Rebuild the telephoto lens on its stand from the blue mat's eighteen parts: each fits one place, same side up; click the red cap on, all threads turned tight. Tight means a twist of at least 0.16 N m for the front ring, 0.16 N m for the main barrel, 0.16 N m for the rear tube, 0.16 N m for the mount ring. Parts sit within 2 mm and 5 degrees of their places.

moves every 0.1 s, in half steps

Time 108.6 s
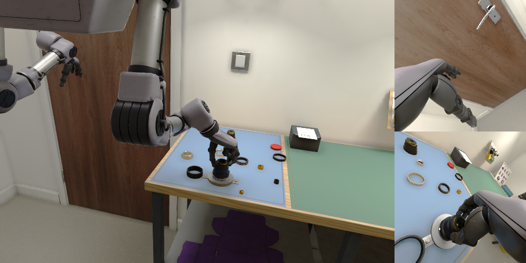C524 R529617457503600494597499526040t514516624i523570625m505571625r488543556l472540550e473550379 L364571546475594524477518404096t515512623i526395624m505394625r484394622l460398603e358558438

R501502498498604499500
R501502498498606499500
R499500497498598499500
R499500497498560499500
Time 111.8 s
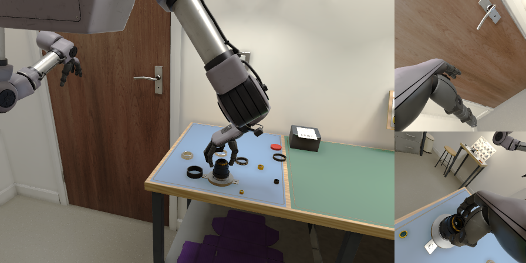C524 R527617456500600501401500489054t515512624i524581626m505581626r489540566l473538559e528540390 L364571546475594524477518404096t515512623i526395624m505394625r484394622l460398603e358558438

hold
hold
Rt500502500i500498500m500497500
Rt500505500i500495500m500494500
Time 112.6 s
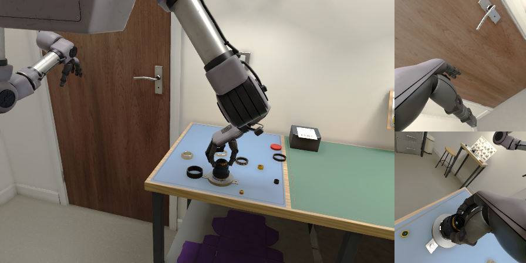C524 R527617456500600500400500490043t515515625i523574626m505573626r489540566l473538559e527541391 L364571546475594524477518404096t515512623i526395624m505394625r484394622l460398603e357558438

R500500500500502500500t500501500i500498500m500499500
Rt501511499i500497499m500497499r500500499l500500499
R503500499500502500500t502520497i499493498m500493497r500500497l500500497
R500500500500510500500t502523495i499489497m500489496
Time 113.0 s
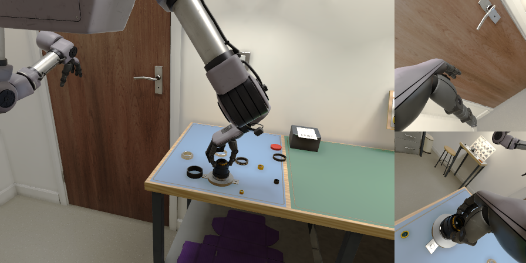C524 R528617456500600500400500492040t515518624i523573625m505572626r489540564l473538557e528540391 L364571546475594524477518404096t515512623i526395624m505394625r484394622l460398603e357558438

R498500499500546500500r500500497
R500500500500584500500t502523495i499488498m500488496r500500497l500500498
R500500500502604501500l500500498
R500500500502610501500r500500497l500500498
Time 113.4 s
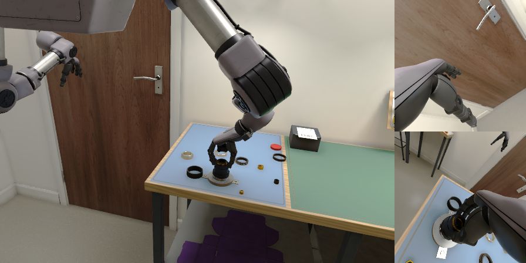C524 R528617456500600499415501553040t514518624i523573626m505572625r489540561l473538555e534529380 L364571546475594524477518404096t515512623i526395624m505394625r484394622l460398603e357558438

R500500500500606500500t503523495l500501498
R500500500501606498500r500501497l500501498
R500500500503602499500
R497500501503596499500r500501498l500501498
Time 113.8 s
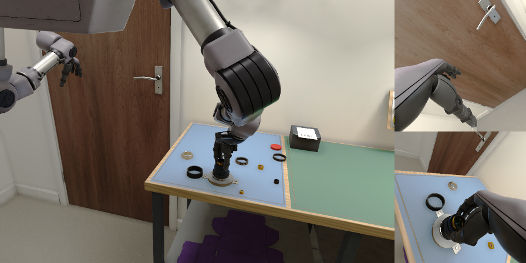C524 R528617456499600499477501597040t514518624i523573626m505572625r488541557l473539553e524526366 L364571546475594524477518404096t515512623i526395624m505394625r484394622l460398603e357558438

R497500501501594498500
R499500502501596498500
R499500502501598498500t504523495r500501499l500501499
R499500502501604498500
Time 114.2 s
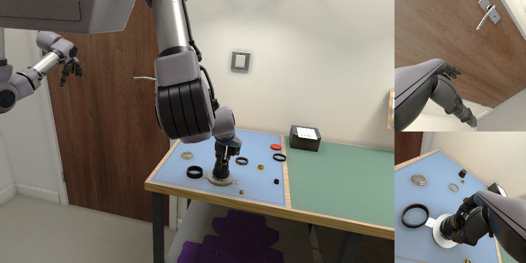C524 R528617456499600500549501587040t514518624i523573626m505572625r488542556l472540551e498537362 L364571546475594524477518404096t515512623i526395624m505394625r484394622l460398603e357558438

R499500502499612497500
R499500502499614497500
R499500502499616497500
R499500502499614497500
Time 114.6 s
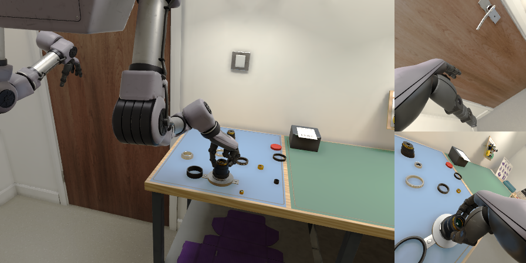C524 R528617456499600500598501521040t514518624i523573626m505572625r488543556l472540551e476548374 L364571546475594524477518404096t515512623i526395624m505394625r484394622l460398603e358558438

R499500502498616499500
R499500502500616500500
R499500502498604499500
R499500502498562499500
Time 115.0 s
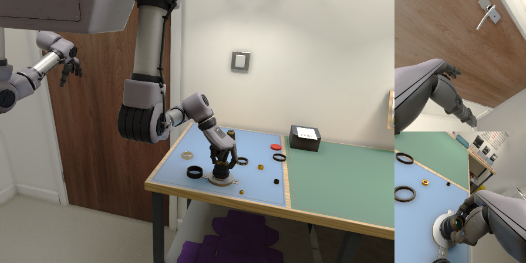C524 R528617456500600500584500446040t514518624i523573626m505572625r488543556l472540551e472556394 L364571546475594524477518404096t515512623i526395624m505394625r484394622l460398603e358558438

R499500504498520499500
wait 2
R501500503t503516497i499492498m500491497
Rt501505500i500498500m500497500
R501500503500498500500t500499500i500501500m500501500
